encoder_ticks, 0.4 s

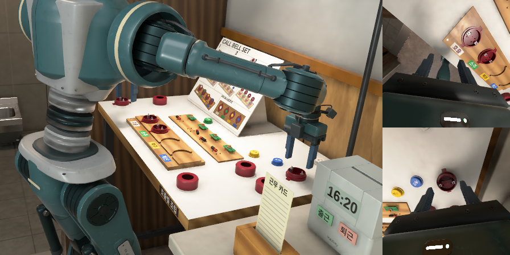R joints 70 61 -85 87 -98 77 -148, 476 -379 57, 0 1 -100, -11 -99 -1, 64. L joints 80 64 -96 133 76 -82 80, 320 228 107, 0 0 -100, 18 -98 0, 59. Torso joints 465. Base. Camera -546 -920 575, 67 64 -37, 71 -70 7
2849,2746,1077,3039,928,2923,368,64,2953,2780,959,3564,2913,1113,2963,59,465,0,0,2048

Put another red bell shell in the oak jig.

2820,2738,1068,3026,913,2888,369,64,2953,2781,959,3564,2913,1113,2963,59,465,0,0,2048
